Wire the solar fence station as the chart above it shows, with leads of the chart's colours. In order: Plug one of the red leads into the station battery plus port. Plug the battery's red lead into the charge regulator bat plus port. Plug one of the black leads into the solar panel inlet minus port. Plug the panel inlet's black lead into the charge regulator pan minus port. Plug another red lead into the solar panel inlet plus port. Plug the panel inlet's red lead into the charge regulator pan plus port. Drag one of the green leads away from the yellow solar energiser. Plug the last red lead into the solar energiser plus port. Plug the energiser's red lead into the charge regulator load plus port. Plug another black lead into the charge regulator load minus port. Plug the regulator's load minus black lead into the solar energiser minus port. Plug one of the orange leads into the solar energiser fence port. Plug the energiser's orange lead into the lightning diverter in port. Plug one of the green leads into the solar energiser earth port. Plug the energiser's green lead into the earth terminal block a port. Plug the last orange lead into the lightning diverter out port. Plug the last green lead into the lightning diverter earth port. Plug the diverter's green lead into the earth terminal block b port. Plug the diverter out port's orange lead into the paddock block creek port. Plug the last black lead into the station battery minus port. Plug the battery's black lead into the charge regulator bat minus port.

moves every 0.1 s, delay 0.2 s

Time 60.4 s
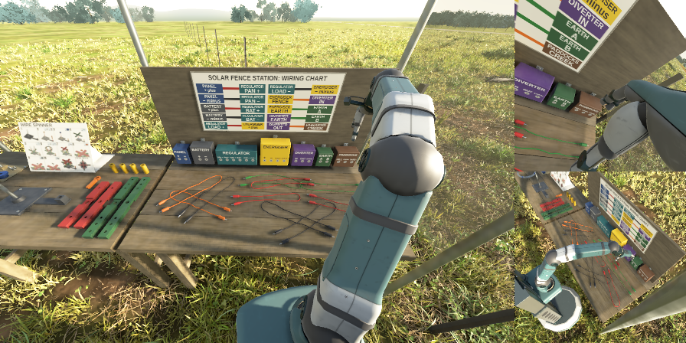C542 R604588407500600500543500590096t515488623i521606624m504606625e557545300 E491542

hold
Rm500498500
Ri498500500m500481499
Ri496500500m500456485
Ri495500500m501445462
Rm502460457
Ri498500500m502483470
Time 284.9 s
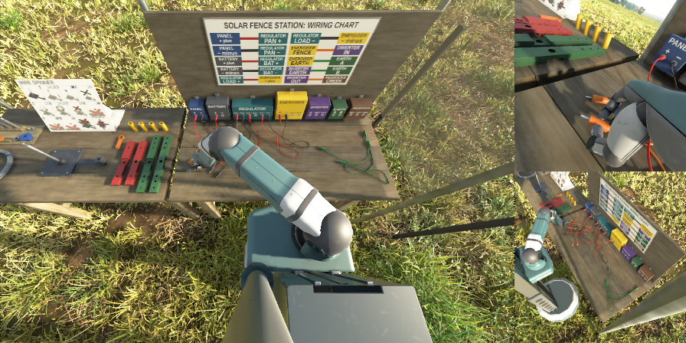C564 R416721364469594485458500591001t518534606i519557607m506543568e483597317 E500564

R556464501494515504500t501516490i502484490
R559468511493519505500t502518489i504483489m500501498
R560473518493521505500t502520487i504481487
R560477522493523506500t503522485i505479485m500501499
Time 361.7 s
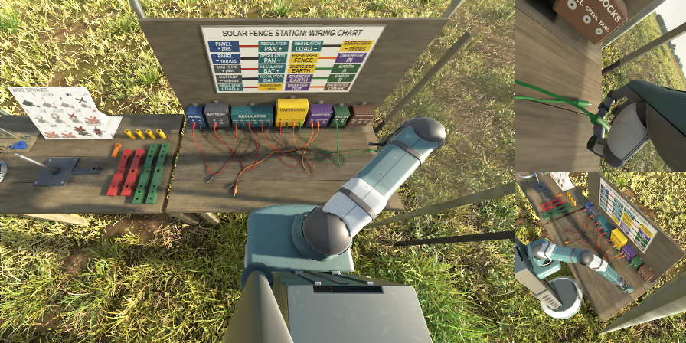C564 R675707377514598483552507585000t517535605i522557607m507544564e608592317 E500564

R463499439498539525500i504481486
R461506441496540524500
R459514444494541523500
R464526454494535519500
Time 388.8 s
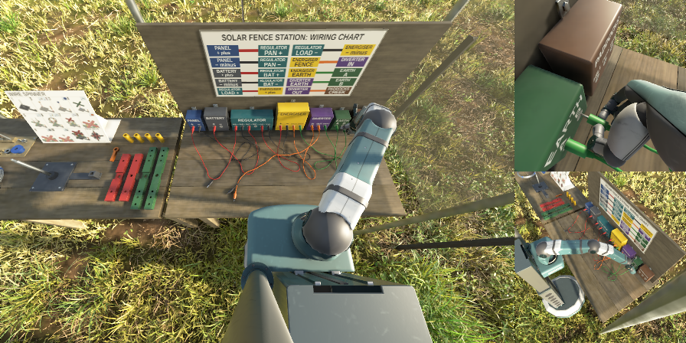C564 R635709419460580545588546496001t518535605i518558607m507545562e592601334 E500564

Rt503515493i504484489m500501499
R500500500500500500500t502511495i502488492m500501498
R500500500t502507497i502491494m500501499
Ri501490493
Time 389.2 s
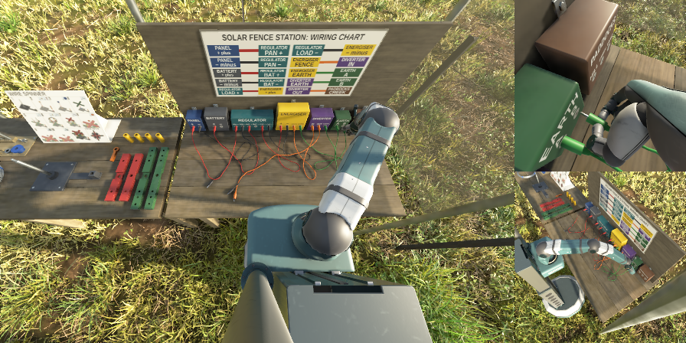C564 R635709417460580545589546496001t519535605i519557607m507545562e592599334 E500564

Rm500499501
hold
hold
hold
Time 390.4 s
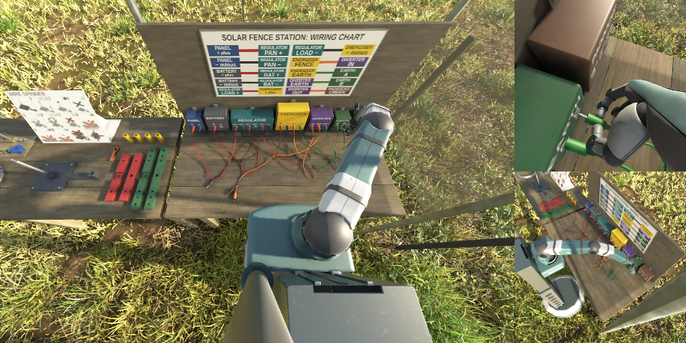C564 R634710418457580542584552487002t518534606i523557607m507545562e592604335 E500564

Rt505514493i500484489
Rt504517490i502484488
Rt504520488i504483488
Rt504522487i504481486
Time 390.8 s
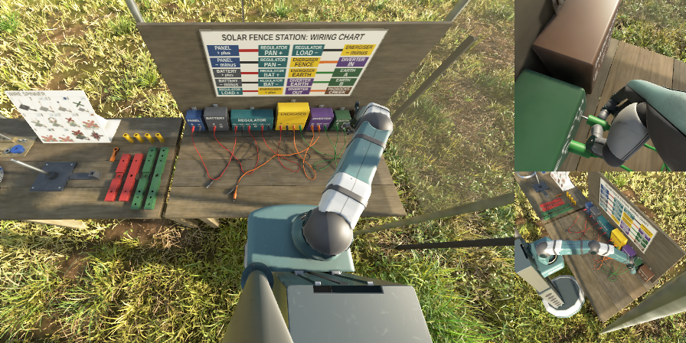C564 R634709419457580542585552488002t519534606i519556607m507545563e592605335 E500564

hold
hold
R502499503501500500500i504481486
R501499505502501499500
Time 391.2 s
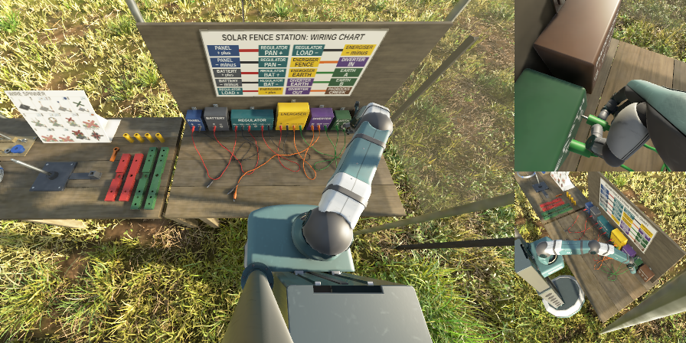C564 R634709419457580542585552488002t519534606i519557607m507545563e592605335 E500564

R501499508
R502499510
R502499511
R502498511501499500500
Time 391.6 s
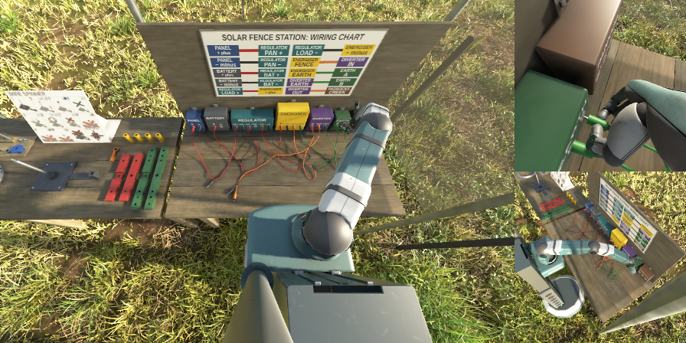C564 R634709421458579544585552488002t518534606i519557607m507545563e591605335 E500564

hold
R501499506
hold
hold
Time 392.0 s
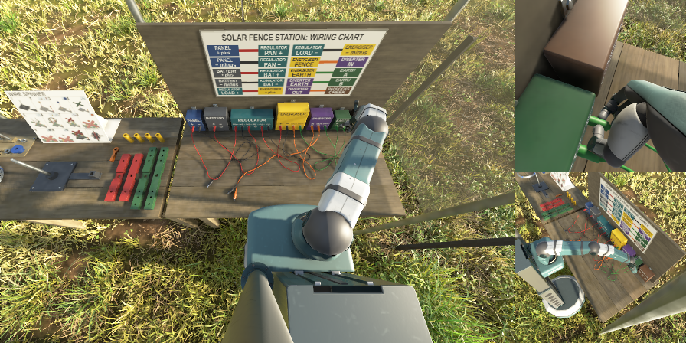C564 R635709423458579544585552489002t517535606i519557607m507545563e591608336 E500564

R501498501500500500500t504511494i502489494
R500499497t500500501i500499500
R500499496500501500500t500498500i500502500
R500498497t500496500i500504500
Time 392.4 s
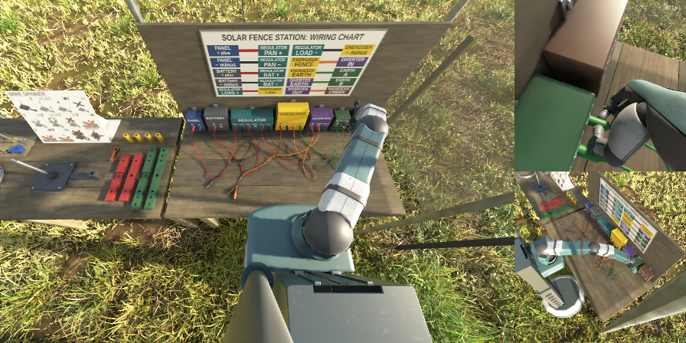C564 R635709423458579544585552489002t517535606i519557607m507545563e591608336 E500564

R502495495t499490499i499510499m500499503
R505489492500501500500t500492500i499510499m500499507
R507478489500502500500t500496500i499507500m500498507
R506467488i499502501m500500506
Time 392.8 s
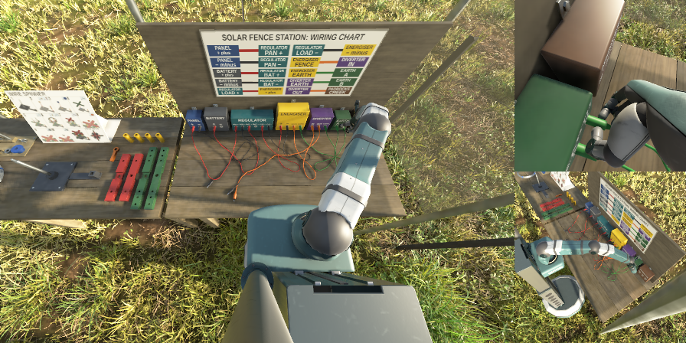C564 R635708421458579544585552488010t517529606i518563607m507545563e591605335 E500564

R498454490500498499500m500500505
R487446492500495498500
R470448499500489497500i500499500
R454455505500483496500
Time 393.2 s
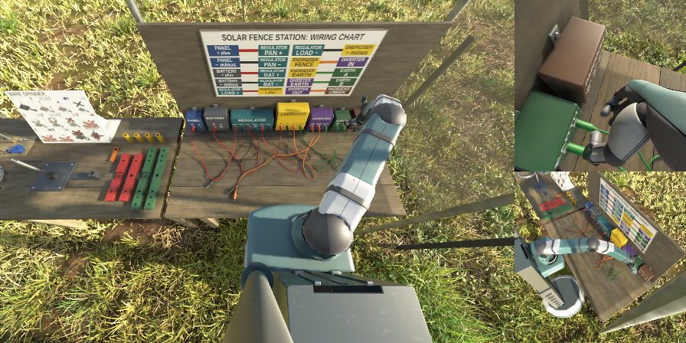C564 R636695416459579545585551487016t517525606i517569608m507543572e591591332 E500564

R444464508500480495500
R439471509500478494500
R436477508501477494500
R434480507501477494500
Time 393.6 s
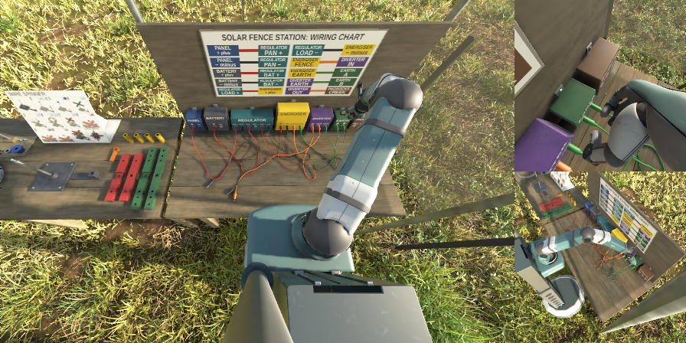C564 R623678417456581538588547503016t517525606i517568608m507543574e582572328 E500564

R432483504501477494500
R431486502501476494500
R431489499501476493500
R431490497502475493500
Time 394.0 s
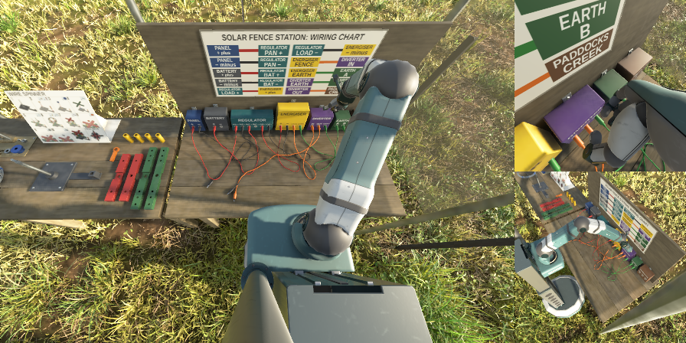C564 R594668419454586523586537536016t517525606i517568608m507543574e569561326 E500564

R431491493502475493500
R431493490502475493500
R431495487502475493500
R432496485503475493500
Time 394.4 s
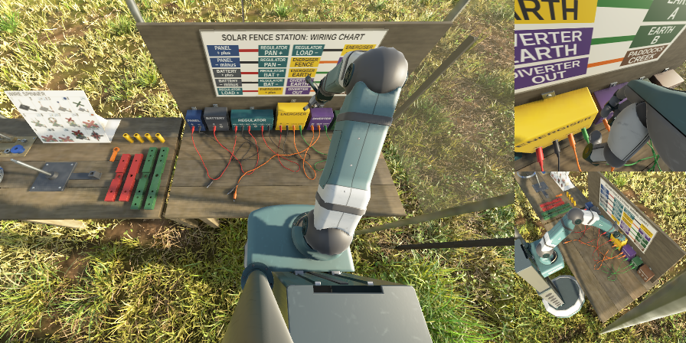C564 R566663417457590509571527565016t517525606i517568608m507543574e557554323 E500564

R433497481504474493500
R433498477504474492500
R434500474504473492500
R436501472504473492500
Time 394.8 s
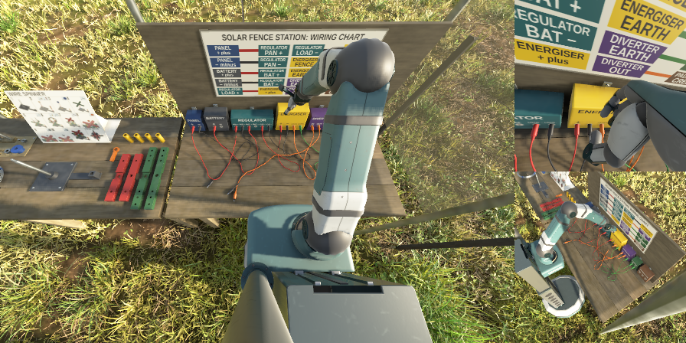C564 R539662411467594498545517588016t517525606i517568608m507543574e547549319 E500564

R437502468504473492500
R438503465505472492500
R440505461506472492500
R443506458507472492500
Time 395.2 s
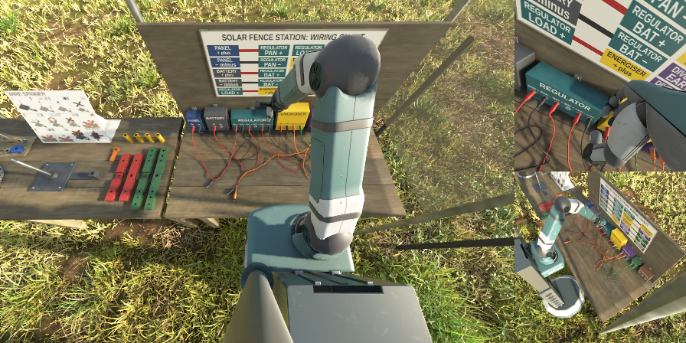C564 R514662399480598493509508599016t517525606i517568608m507543574e537545313 E500564

R446507455507471492500
R448508452507470492500
R451510449508470491500
R454512446509470492500
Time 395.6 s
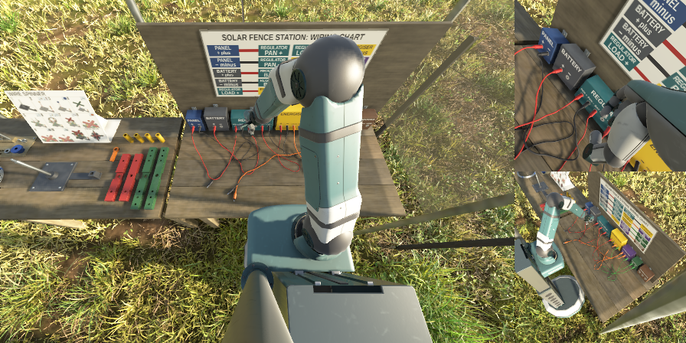C564 R492665383495600498469500595016t517525606i517568608m507543574e528543307 E500564

R459514443509469492500
R463517441510469492500
R469520439510468491500
R475524438510468491500
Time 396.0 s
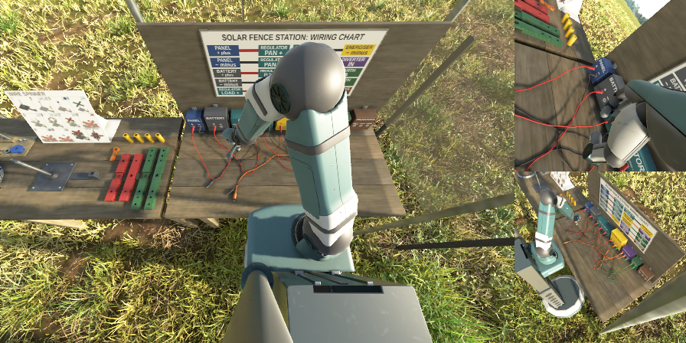C564 R474669362506599511431496572016t517525606i517568608m507543574e519542301 E500564

R484530439510469491500
R493537442510471492500
R506546452508477492500
R517550463504484492500
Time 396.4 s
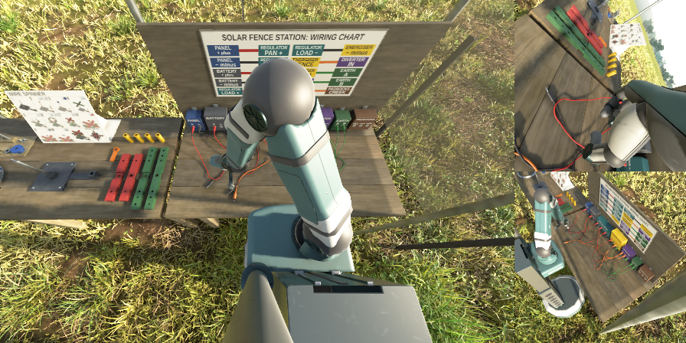C564 R464679339510595530406499534016t517525606i517568608m507543574e509545297 E500564

R523546477501493494500
R523536487499498496500
R514520495
R505507499
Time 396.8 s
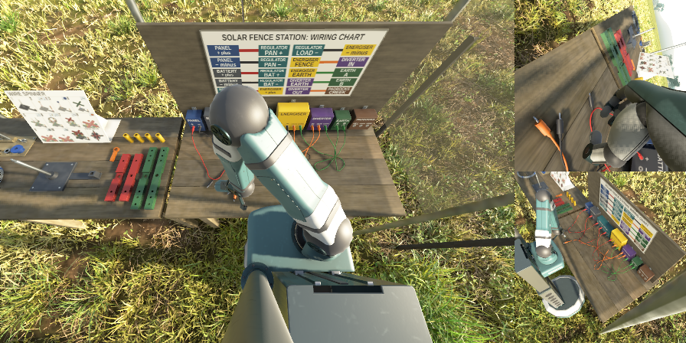C564 R469695324511591540401507510016t517525606i517568608m507543574e495558302 E500564

hold
hold
R500511501501500502500
R500523501503500505500
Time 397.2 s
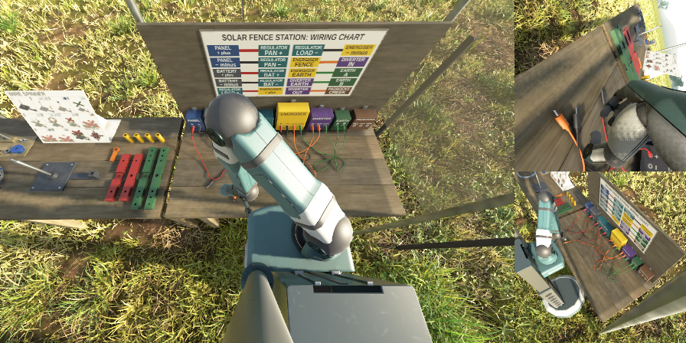C564 R474703322513591540401510510016t517525606i517568608m507543574e492562305 E500564

R501536501505500506500
R501542500505500506500
R501537500503500505500
R501527499
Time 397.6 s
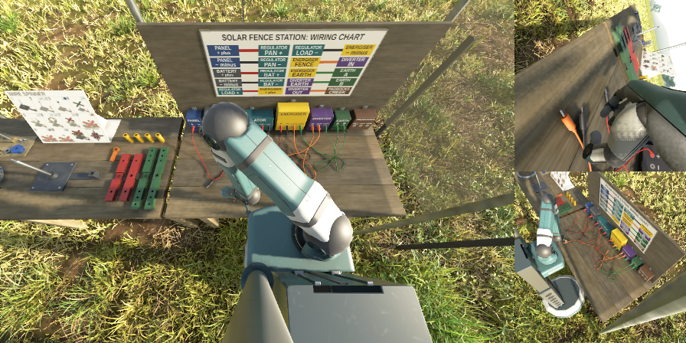C564 R474711323509590543401504511016t517525606i517568608m507543574e487574309 E500564

R501517499
R500511500500500500500
R500506500
hold
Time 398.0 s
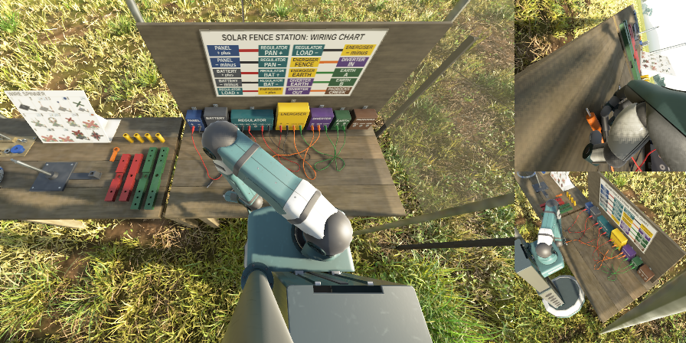C564 R474724323505589546401500511016t517525606i517568608m507543574e482590313 E500564

hold
R500499500
hold
hold
R500501500
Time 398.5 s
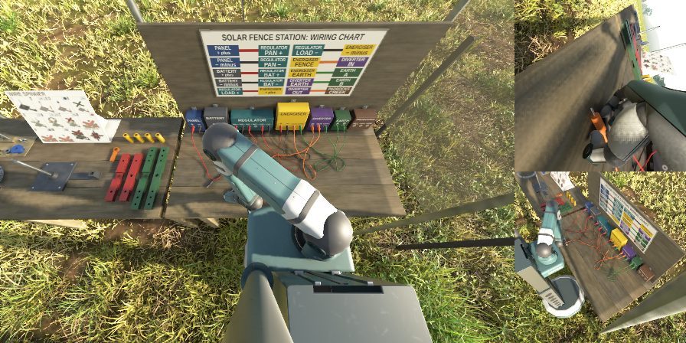C564 R474725323505589546401500511016t517525606i517568608m507543574e481591314 E500564

R500502500
hold
hold
hold
R500502500
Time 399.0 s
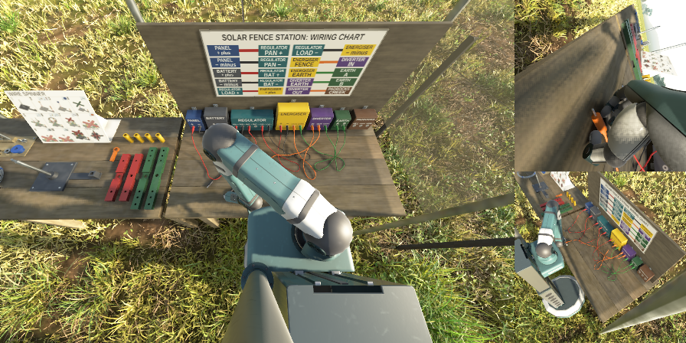C564 R474725323505589546401500511016t517525606i517568608m507543574e481592314 E500564

R500503500
hold
Ri500501501
hold
Ri500502501
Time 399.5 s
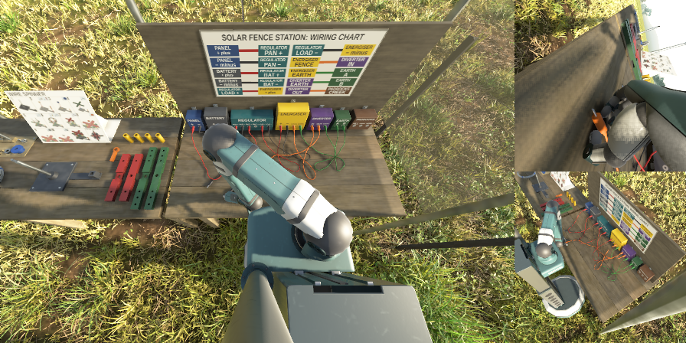C564 R473726323505589546401500511015t517525606i517568607m507543574e481592314 E500564

Rt501505500i500496501
hold
hold
Ri500496500
Rt500502500
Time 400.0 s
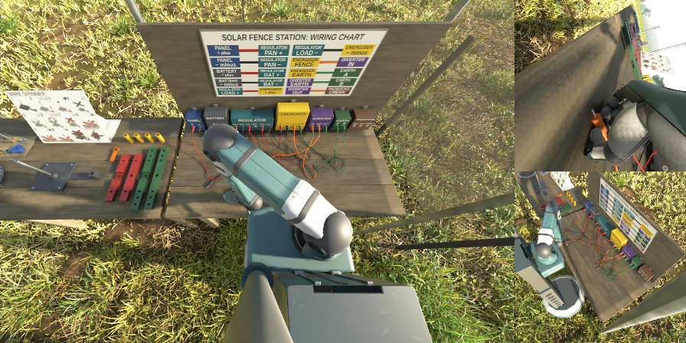C564 R473726323505589546401499511011t517529606i517566607m507543574e481592314 E500564

Rt500506497i501492497m500500499
Rt502515493i503484492m500500497
Rt503519490i504482490
R502501500499501500500t502513494i503487494m500500497
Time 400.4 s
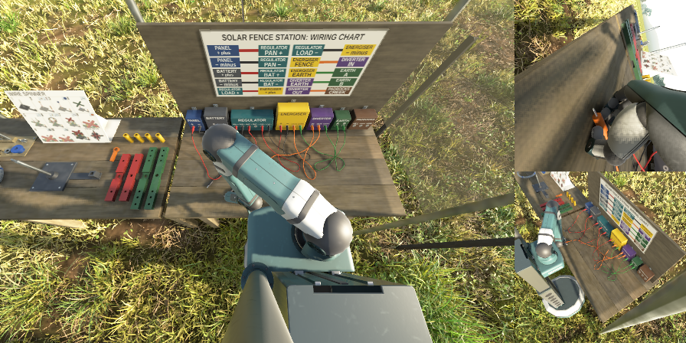C564 R473726323505589546401500511003t517534605i518560605m507543573e481592314 E500564

R501501501493508501500t501510495i502490496m500500497
R502503500485516503500t500505497i499494498m500500497
R502504501479524505500t500499500i495498500m500500497
R502502502476531508500t501498501i498500501m500500497
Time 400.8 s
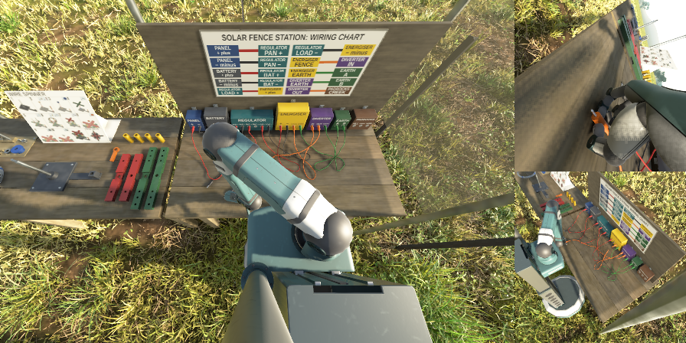C564 R473726323507592539402499518000t517536604i522559605m507543569e481591314 E500564

R502502502476535511500t500498501i499501501m500500497
R502502502478536514500t500498501m500501498
R502502501481537517500i499502502m500501501
R502502501482537520500m500500503
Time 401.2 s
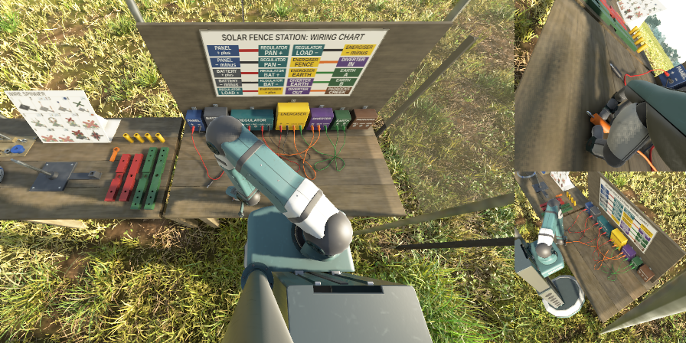C564 R474727321505599509416499554003t518533605i518559606m507543566e484587315 E500564

R502502501484536523500i500500501m500499504
R502503500486533525500m500500504
R502503499490527524500
R502503499493520521500m500500502
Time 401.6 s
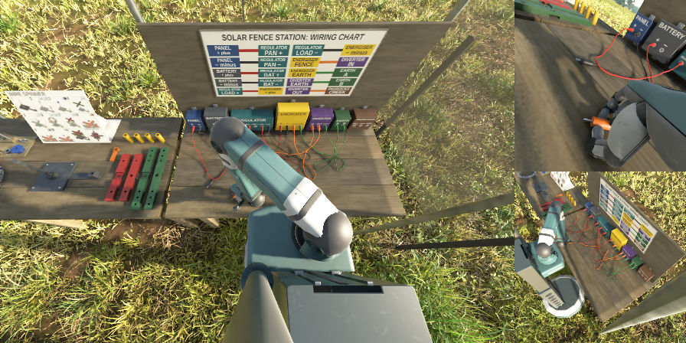C564 R473726321471595487459499591005t517533605i518560607m507543568e486592319 E500564

R501503500496511513500m500500502
R501503500m500500503
R500503500499501501500
hold
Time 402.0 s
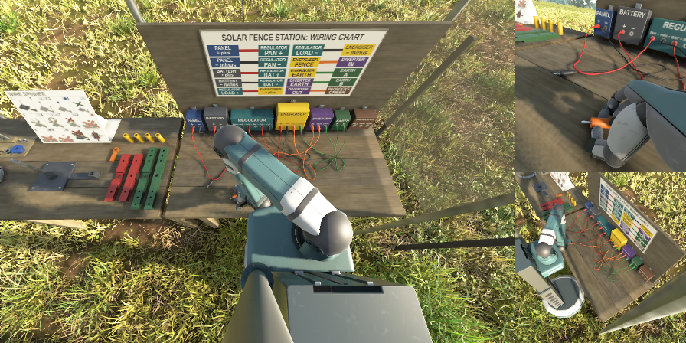C564 R472726321446584490481500598005t517532606i518561608m507544569e485602321 E500564

R500503499
hold
hold
hold
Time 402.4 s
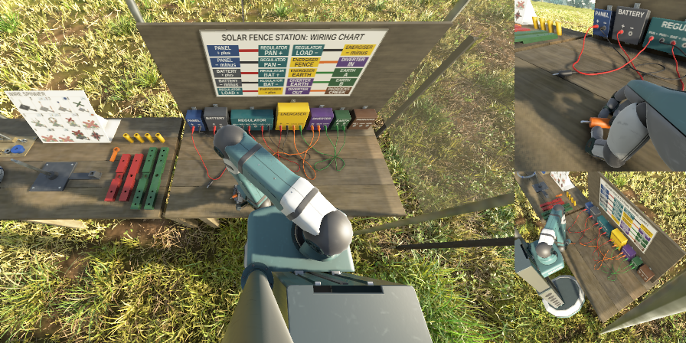C564 R473726321446584490482500598005t518532606i518561608m507544571e485602321 E500564

hold
hold
Rt501506498i501494497
Rt501514493i502487492m500500499
Rt502522488i504480487m500500497
